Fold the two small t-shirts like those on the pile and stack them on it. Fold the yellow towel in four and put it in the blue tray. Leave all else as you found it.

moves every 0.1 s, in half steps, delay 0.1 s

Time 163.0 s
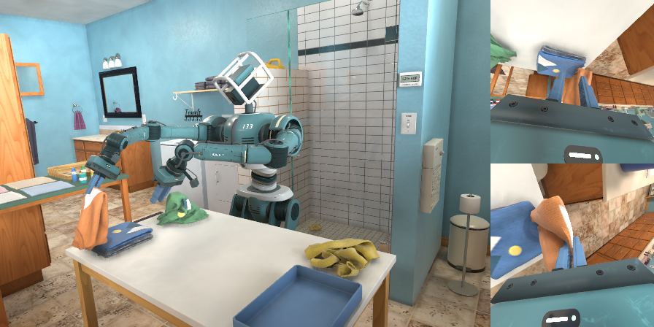C512 R355578537461578451451438439005e387532638 L417584527443581513457485411027e523547525

R525514531496500501500
R523516532494500502500
R523520532495500504500e488500535
R525524531497500503500e490502530
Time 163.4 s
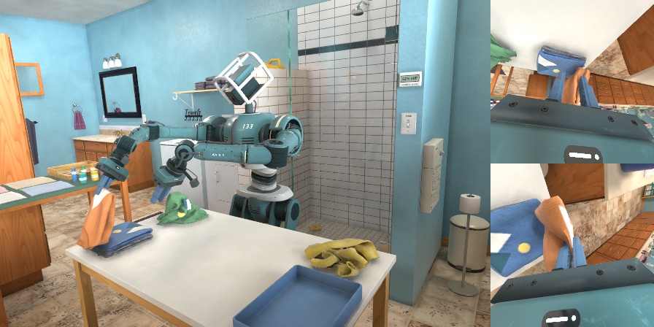C512 R360581544460576449453435441005e384533647 L417584527443581513457485411027e523547525

R525524529497500503500e491504532
R523526530495500504500
R522526528495500504500
R519522525496500501500
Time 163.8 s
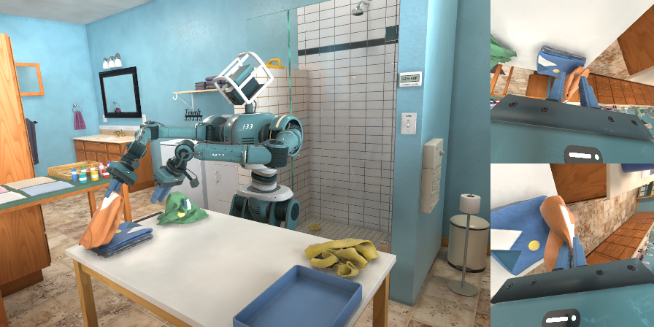C512 R365586550457573447455432443005e382534653 L417584527443581513457485411027e523547525

R516516519496500501500
R509508512
hold
hold
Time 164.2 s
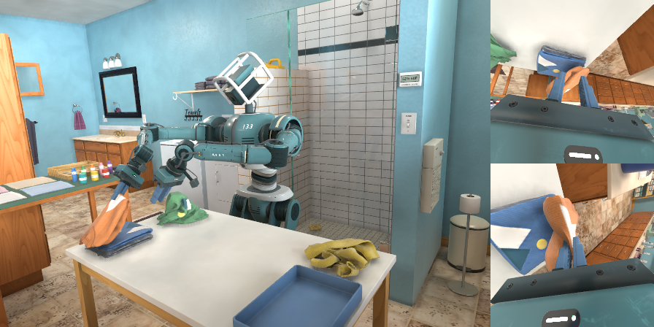C512 R369590554456571445456430445005e381536657 L417584527444581513457485411027e523547525

hold
hold
hold
R507510508499500503500
R513520516497500503500
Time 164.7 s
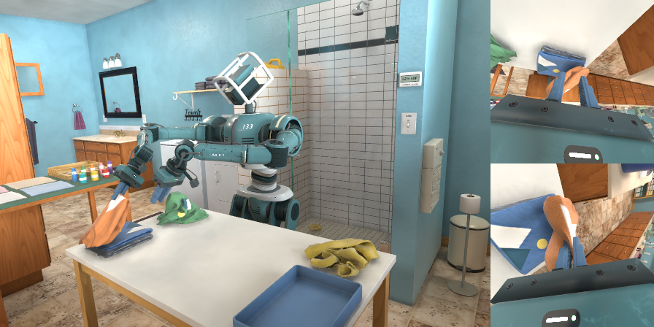C512 R369590554456571445456430445005e381536657 L417584527444581513457485411027e523547525

R516526524497500503500e494532524
R518526523496500501500e494540524
R520532524496500501500e497544525 Le500500500
R520532524497500503500e499542520
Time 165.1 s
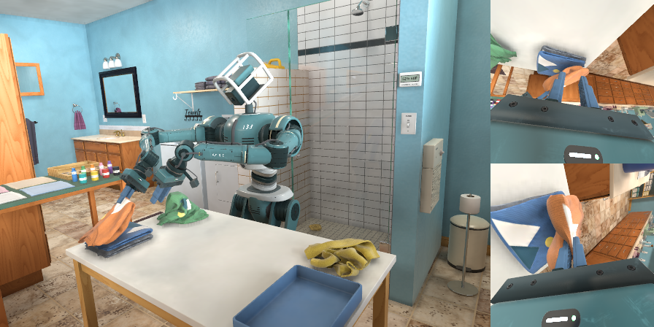C512 R373596559455569443457427446005e380542661 L417584527444581513457485411027e523547525

R519532525e500544526
R517532521496500501500e503546523
R514532518e504542520
R511534517499500503500e505538513
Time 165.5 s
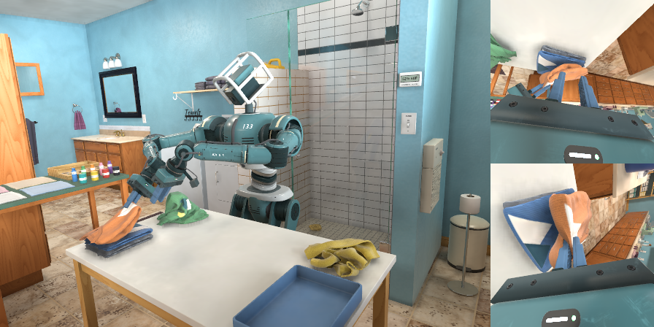C512 R377603564454567442458426448005e380551666 L417584527443581513457485411027e523547525

R510534515499500503500e506538515
R510534513e508540514
R510536513498500501500e510540513
R509536512e510540515
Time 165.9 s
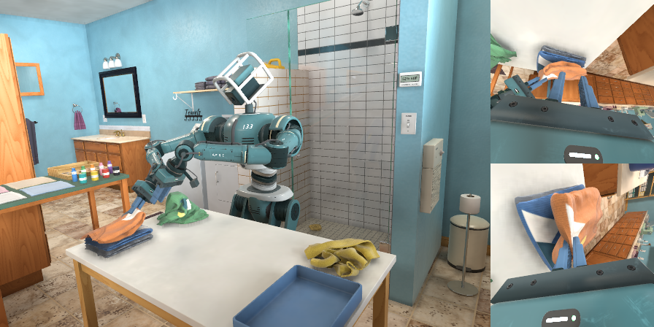C512 R379610567453566441459425448005e381560669 L417584527444581513457485411027e523547525

R509534512498500501500e512540514
R508530510e512536513
R508528510498500501500e511530511
R505522507e510524509
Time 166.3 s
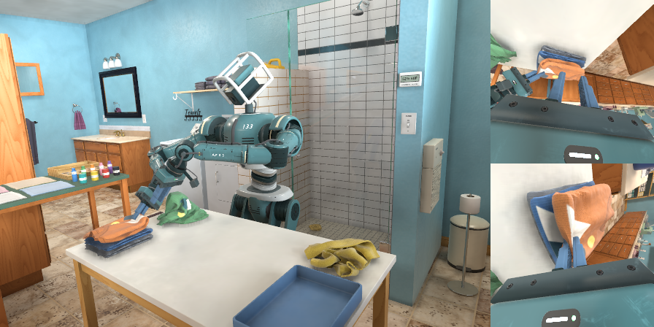C512 R381617569453565440460424449006e383568672 L417584527444581513457485411027e523547525

R504514505e506514504
hold
R500502500501500502500
hold
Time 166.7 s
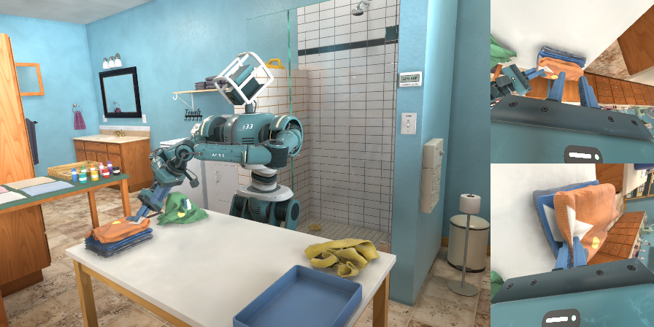C512 R382619570453564440460423450006e385571674 L417584527444581513457485411027e523547525

hold
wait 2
R497498499499500498504
R497494497499500498514e503506501
R496490495e504508500
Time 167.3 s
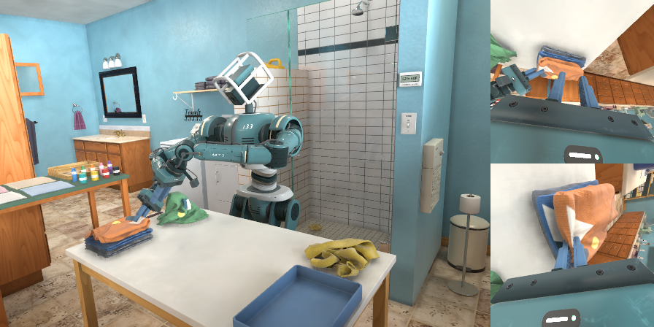C512 R381619570452564440460423450011e385571674 L417584527444581513457485411027e523547525

R496490495500500500515e504508499
R496490495e504508499
R497494499e504508499
R501496502e503504501
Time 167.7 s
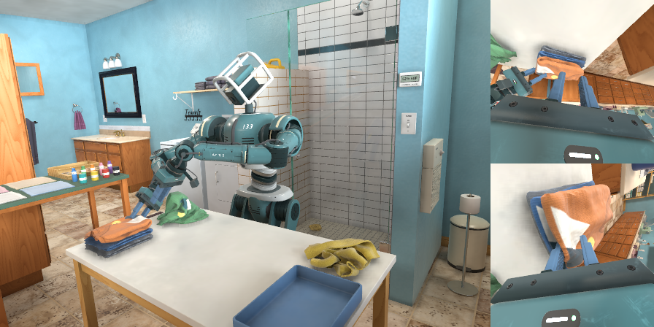C512 R381617569452564440460423450030e385573674 L417584527444581513457485411027e523547525

R507498506
R512498513
R515498520
R516498524
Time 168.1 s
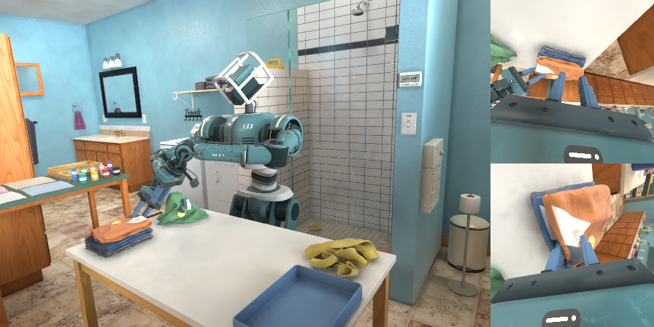C512 R382616571453564440460423450030e386573675 L417584527444581513457485411027e523547525

R518500523
R519500520
R516498519502500499500
R511494517507502495500
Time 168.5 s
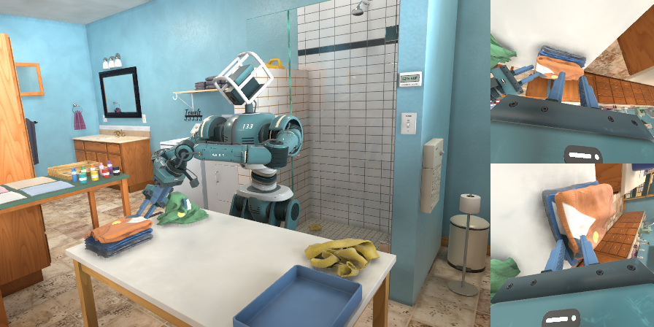C512 R386616576453564440460423450030e386573679 L417584527444581513457485411027e523547525

R512488514512500491500
R512476514513500490500
R512468514513500490500
R510462513513500490500
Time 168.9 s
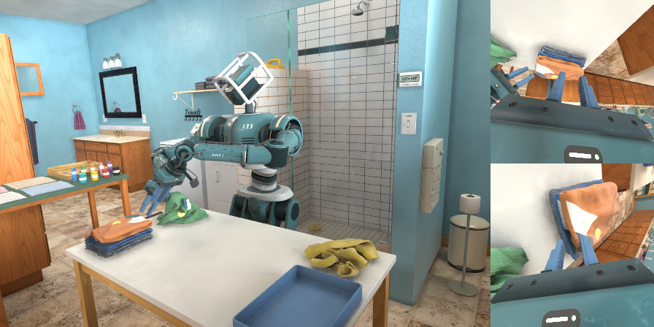C512 R389612579456572445455430444030e385571679 L417584527444581513457485411027e523547525

R509458512514500488500e488470487
R507456508514500488500e488468486
R504456505514500488500
R500456500515500490500
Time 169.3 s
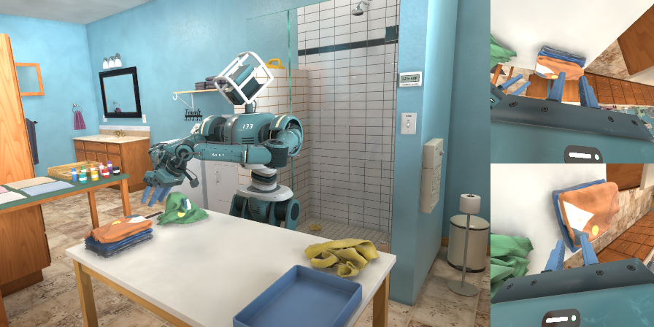C512 R390603581463580453450440437030e383565677 L417584527444581513457485411027e523547525

R499454496515500490500
R497450493514500488500
R494450491514500488500
R493448488514500488500
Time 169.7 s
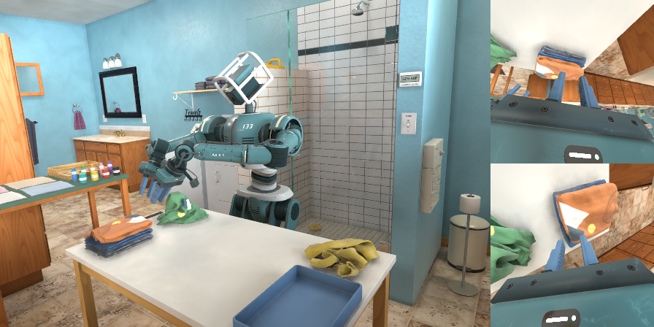C512 R390593581470588462445452432030e381561671 L417584527444581513457485411027e523547525

R492446486514500488500
R492450486515500490500
R493454488513500490500
R494460490513500488500e500470468
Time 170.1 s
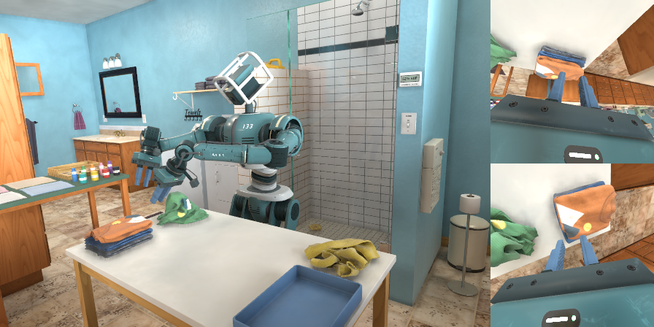C512 R388582578478594473442465427030e381555662 L417584527444581513457485411027e523547525

R494466491513500488500
R496480495510500494500
hold
R500500500500500500500
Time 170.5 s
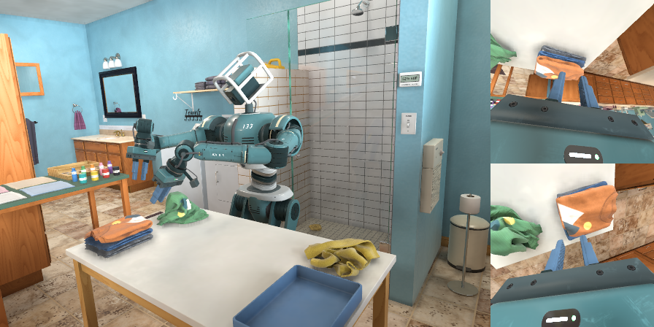C512 R387576576484597480440474424030e381550656 L417584527444581513457485411027e523547525

hold
R498502501500498500504
R493508494502486506500
R488512487502472510508
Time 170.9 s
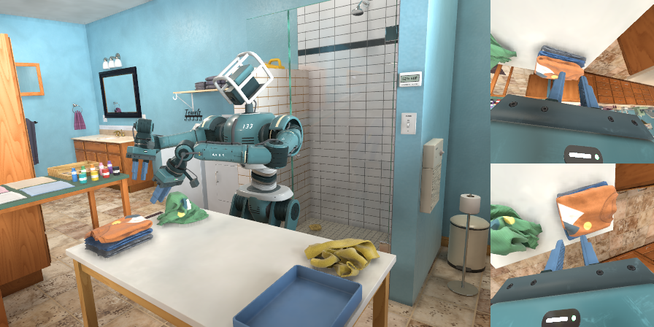C512 R387576576484597480441474423034e381550656 L417584527444581513457485411027e523547525

R486516482503466512500
R484516481504466511504
R484518476504466511500
R481520475503464514505
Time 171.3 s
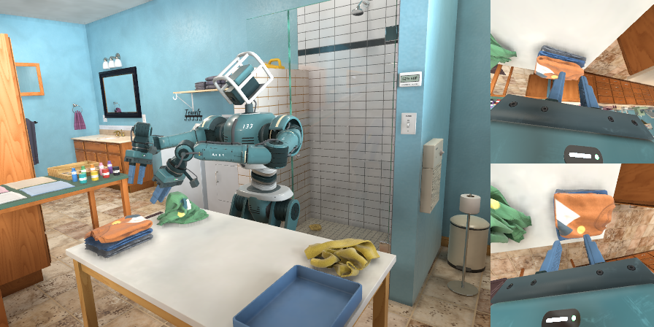C512 R384580572481596478464473411043e381551655 L417584527444581513457485411027e523547525

R481520475503464514500
R480520476503466512504
R480522476503466512500
R479522474503464512504
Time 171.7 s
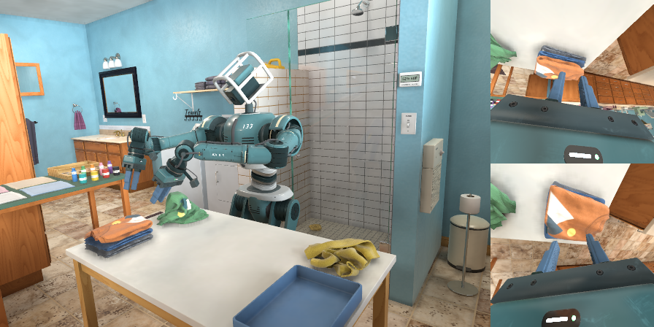C512 R380584567479595475491473404052e382552653 L417584527444581513457485411027e523547525

R481522473504466511500
R481522473505466513504
R479522474503466514500
R479522474503466512500
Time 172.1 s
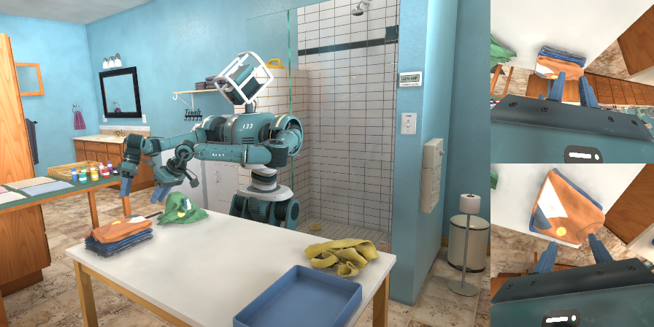C512 R375589561477593473518477405060e383553650 L417584527444581513457485411027e523547525

R478520472503470512500
R477520470503472512504
R474522467503474512500e506498478
R474522467504476511500e508496477
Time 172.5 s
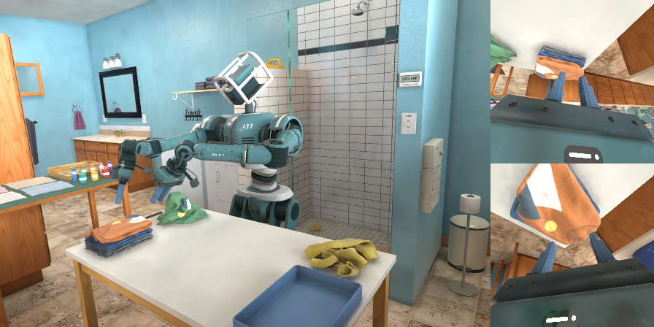C512 R371594555476592469541481411064e384554647 L417584527444581513457485411027e523547525

R471520466503476514500
R473522465503476512504
R473524465503476512500
R474524467503476512500
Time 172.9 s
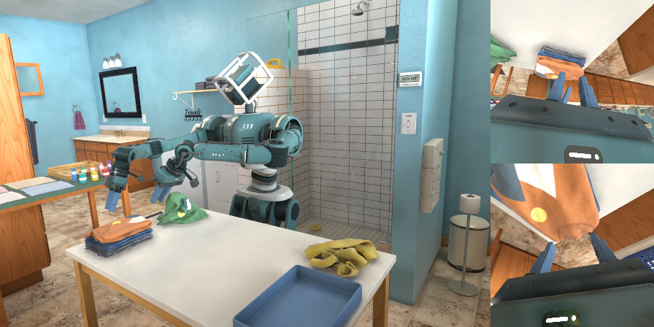C512 R365598548474591467558488419068e386554641 L417584527444581513457485411027e523547525

R478524472503476514500
R482524477503476514504
R486524482503476512500
R491526488504476509500
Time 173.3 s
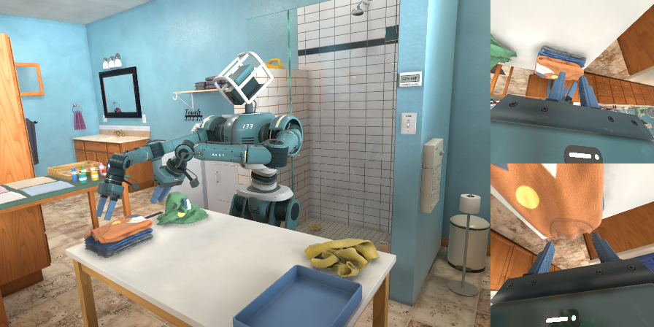C512 R360604542471589465572496431072e389555636 L417584527444581513457485411027e523547525

R495528493503486507500
R499530496
R499532498
R498532501
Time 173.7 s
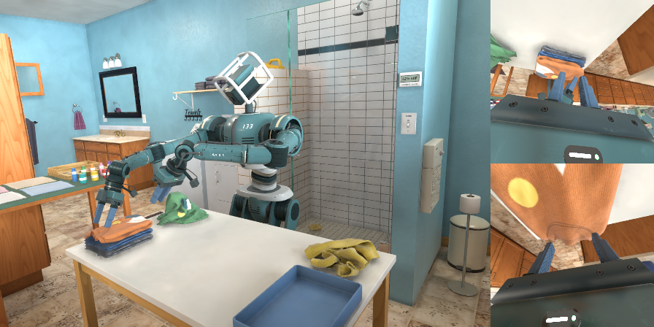C512 R359610541471588464578500438072e390558634 L417584527444581513457485411027e523547525

R500532500
R500532500
R499528498
R500524500
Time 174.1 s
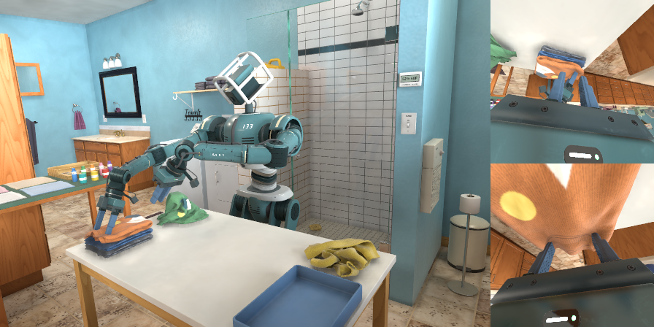C512 R359617541471588464578500438072e391561634 L417584527444581513457485411027e523547525

R500514500
hold
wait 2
R500502500500500500506
hold
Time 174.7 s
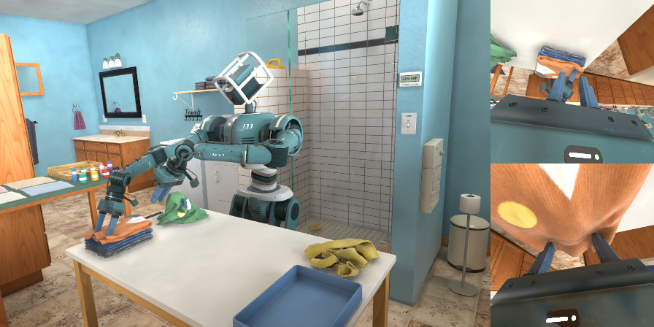C512 R359619541471588463578500438071e392562634 L417584527443581513457485411027e523547525

hold
hold
R502502499500500500507
hold
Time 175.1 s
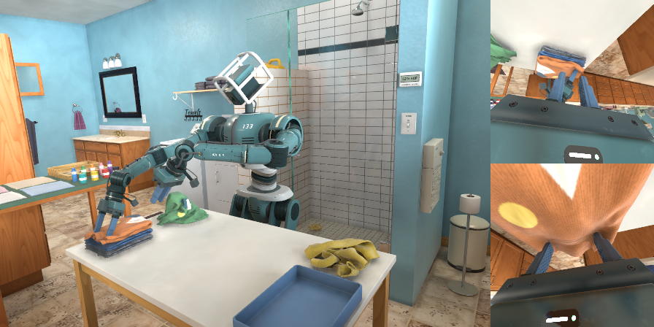C512 R359619541471588463578500438077e392563634 L417584527444581513457485411027e523547525

R499504498500500500506
hold
R502502499502500499506
R502502499
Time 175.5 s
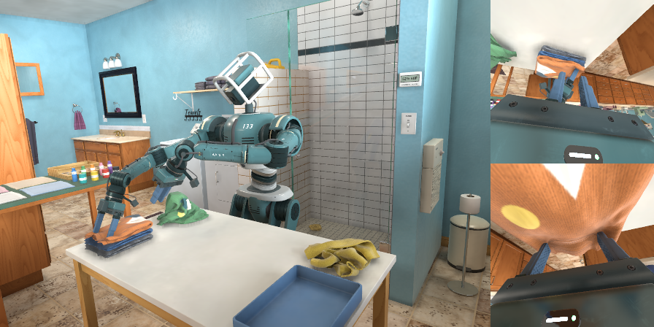C512 R359619541471588463578500438090e392563634 L417584527444581513457485411027e523547525

R501502497500500500506
hold
hold
hold
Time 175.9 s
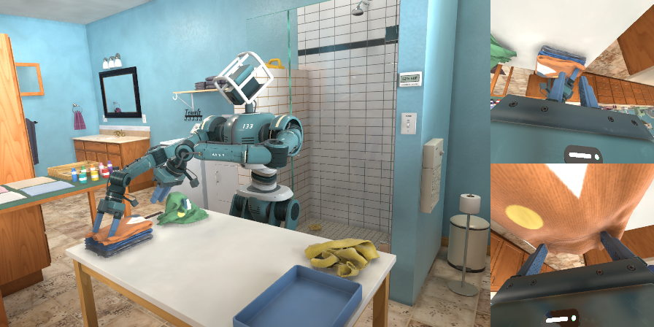C512 R359619541471588463578499437101e392563634 L417584527444581513457485411027e523547525

R502500499
R503494501
R503484503e491486506
R505470507
R506456509
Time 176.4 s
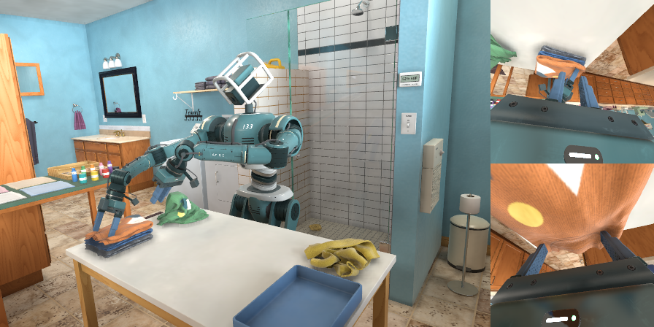C512 R360617541471588463578500438102e391562634 L417584527444581513457485411027e523547525

R508452510
R508450510
R506458510
R505466507
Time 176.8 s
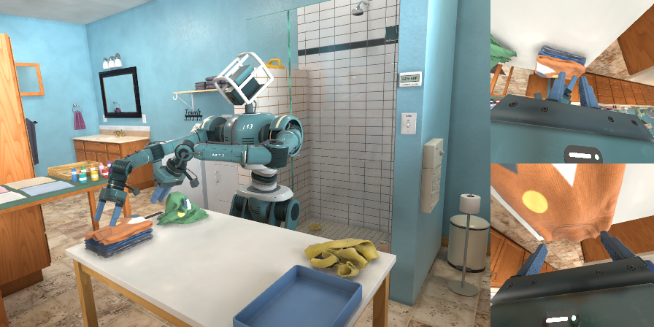C512 R361607543471588463578500437102e389558637 L417584527443581513457485411027e523547525

R501484504
hold
R500500500
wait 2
R503500501500500500493
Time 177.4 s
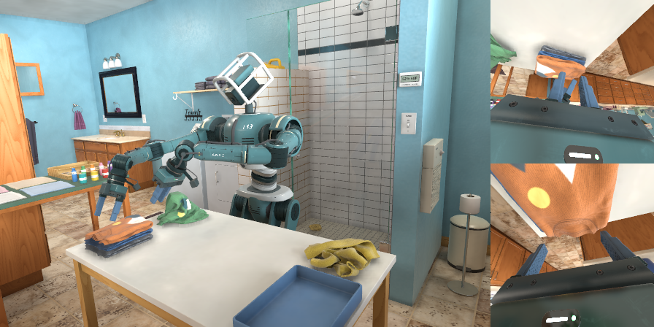C512 R362604544471588463578500437102e388556639 L417584527444581513457485411027e523547525

R508504510504498499500
R515508520509498494489
R519510527510500492500
R523510530510500492493
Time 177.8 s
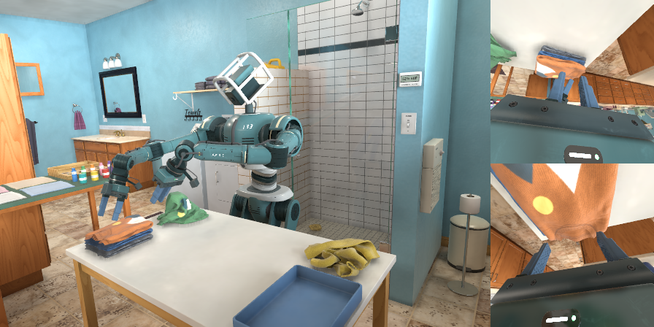C512 R364604547474590466579500438088e387556640 L417584527444581513457485411027e523547525

R523512532510500492500
R522512528508500493493
R517514521509500494500
R511516517510500494500
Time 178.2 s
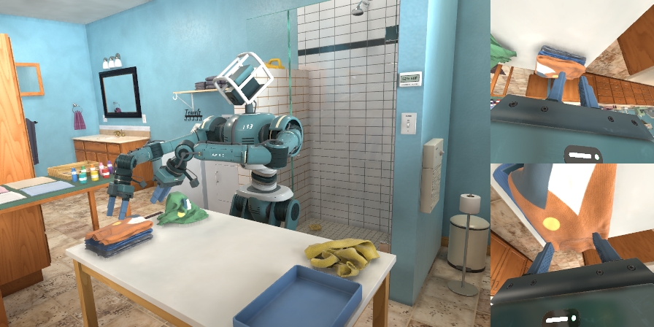C512 R369607553479594472578500438074e386557643 L417584527444581513457485411027e523547525

R507524508507500495500e502500499
R503532503
R501538502
R501540502
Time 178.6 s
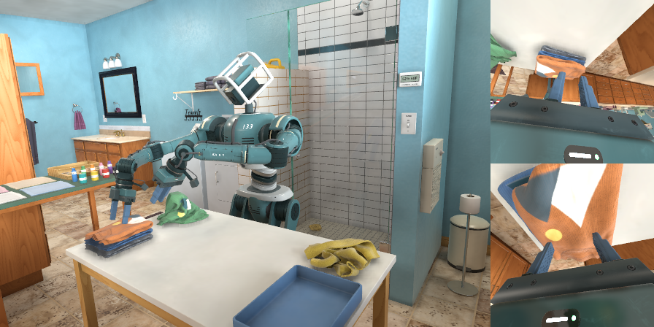C512 R370613555481595476578500438074e386558643 L417584527443581513457485411027e523547525

R501536502
R500526500500500500505
R500514500
hold
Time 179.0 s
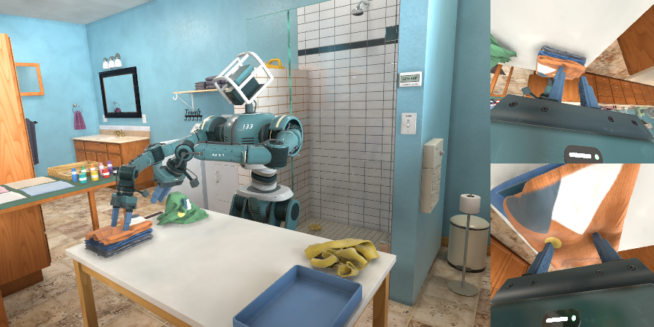C512 R370619555481595476578500438079e387561643 L417584527444581513457485411027e523547525

R500504500
R500504500500500500506
hold
R500504500500500500506
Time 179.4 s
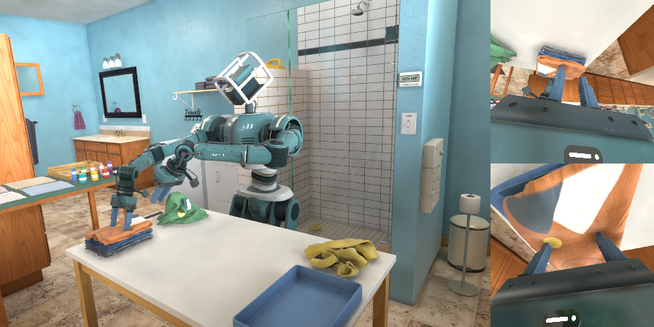C512 R370619555481595476578500438084e387561643 L417584527443581513457485411027e523547525

R498504501
R499504503500500500506
hold
R500504500500500500506
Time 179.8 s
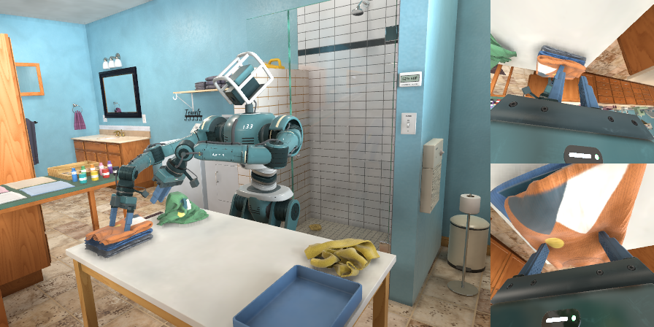C512 R370619555481595475578500438096e387561643 L417584527444581513457485411027e523547525

hold
R500502500
R503492501
R503480503
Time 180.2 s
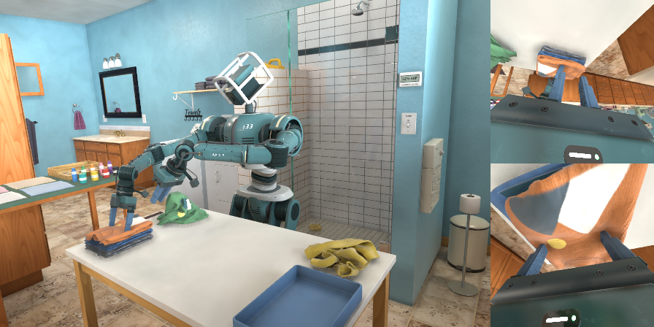C512 R369619555481595475578500438101e387561644 L417584527444581513457485411027e523547525

R507466506
R508456510
R509458512
R510470513502500499494
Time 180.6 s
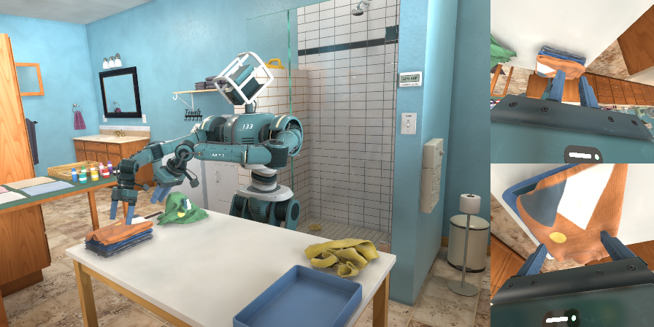C512 R371612557481595475578500438102e386559645 L417584527444581513457485411027e523547525

R513484516505500496500
R517494521509500494487
R524500527510500492500
R527500530510500492494e494492513
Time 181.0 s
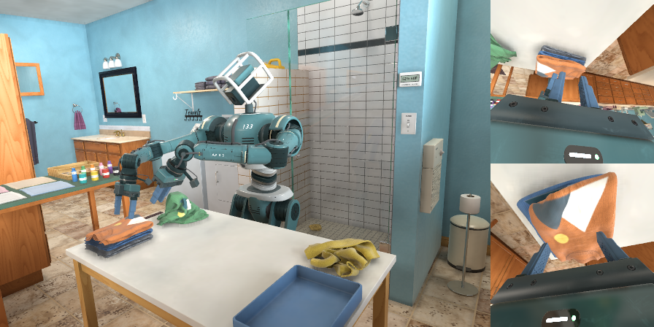C512 R374608561484596479578500438089e384557647 L417584527444581513457485411027e523547525

R527502530508500493500
R526500528509500494493
R520502524510500492500
R516502517510500492500
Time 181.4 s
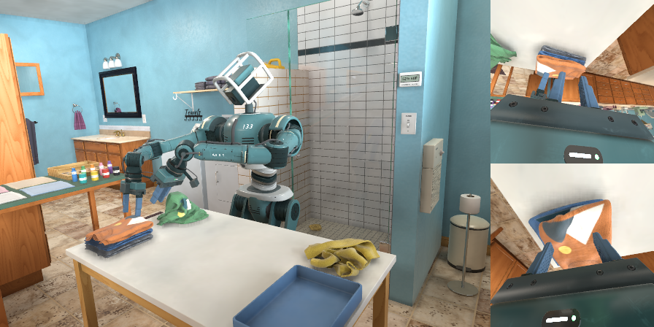C512 R380608567489598486578500438076e383556650 L417584527444581513457485411027e523547525

R508512510
R504522505
R503536501
R501542502
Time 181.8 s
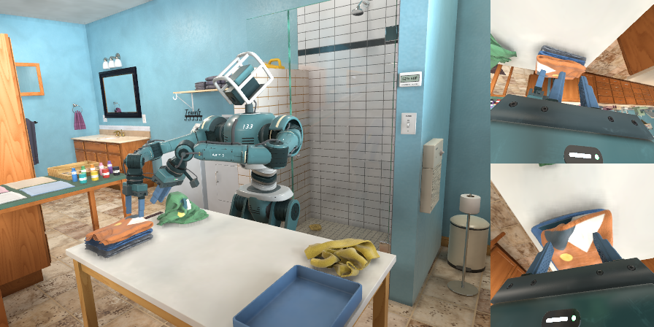C512 R382612569491599489578500438076e384557650 L417584527444581513457485411027e523547525

R501540502
R501530502500500500506
R500516500
R501506502500500500507
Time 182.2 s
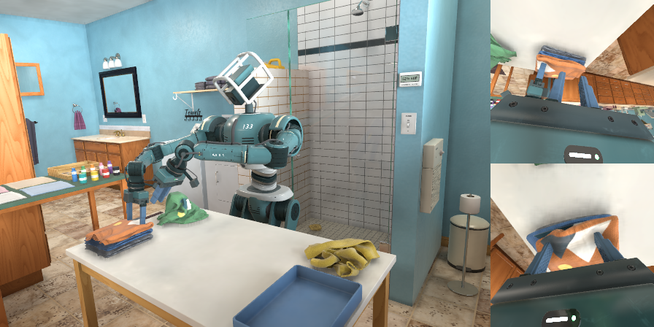C512 R382619569491599489578500438081e384561651 L417584527444581513457485411027e523547525

R497504503
R496504506502500499506
R496504506
R495502504500500500506
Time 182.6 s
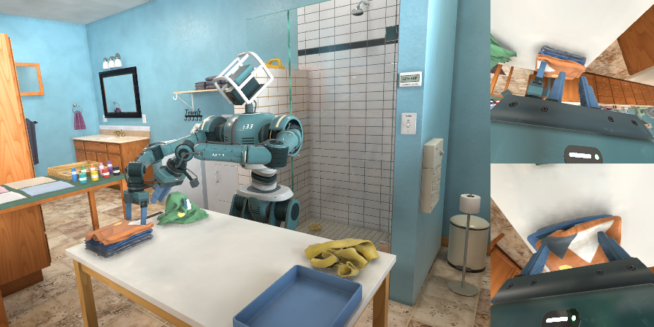C512 R381619570491599489578500438092e384561651 L417584527443581513457485411027e523547525

R495502504
R496502506500500500506
hold
R499502503
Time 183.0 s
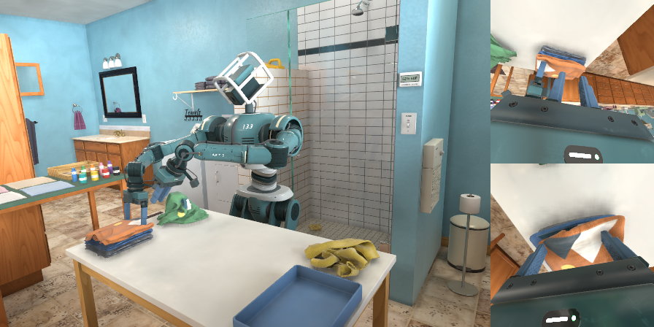C512 R380619571491599489578500438104e384561652 L417584527444581513457485411027e523547525

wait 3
R500496500
R501488502
R501476502
R503466501
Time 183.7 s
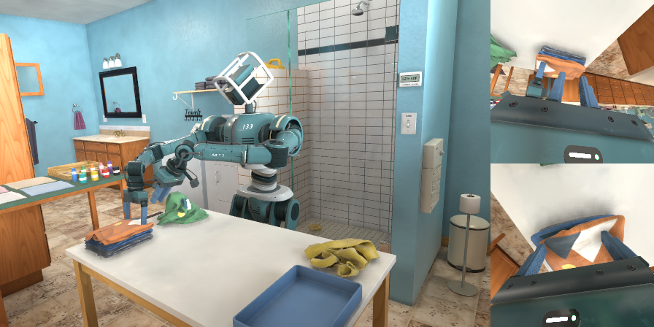C512 R381618571491599489578500438104e384561652 L417584527444581513457485411027e523547525

R503458501
R503452501
R502450499e496476500
R501450497500500500491e496472495
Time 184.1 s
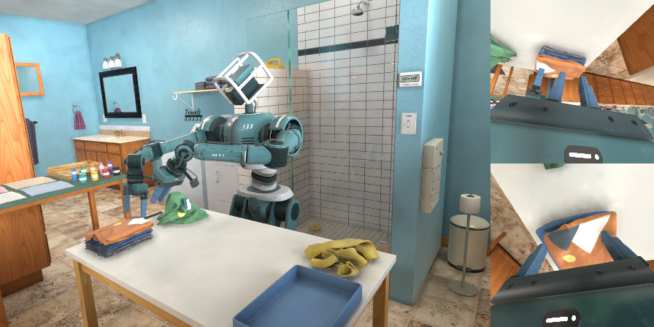C512 R381610572491599489578500438104e383558653 L417584527444581513457485411027e523547525

R498450494503500497500
R496448489505500496485
R490444480507500495500
R483440473507500495491
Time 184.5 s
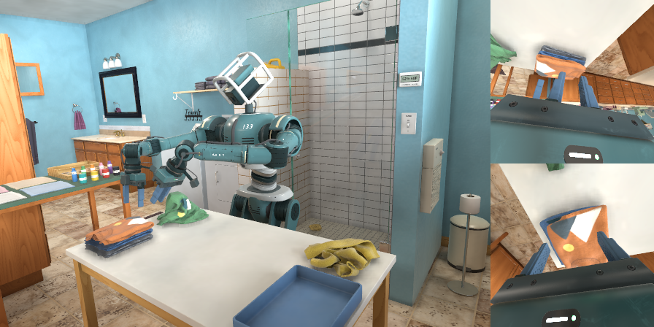C512 R381599570493599491578500437087e383552650 L417584527444581513457485411027e523547525

R478436468507500495500
R477436464505500496491
R477438464505500496500
R478444466505500496491
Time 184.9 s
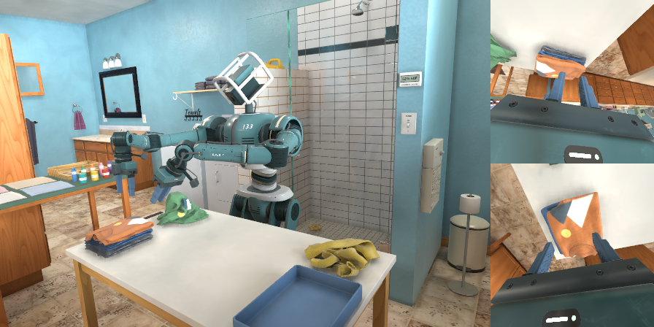C512 R376585564497600495578500437069e386545640 L417584527444581513457485411027e523547525

R481452469507498495500
R484460476505500496500
R490476487504500499500
hold
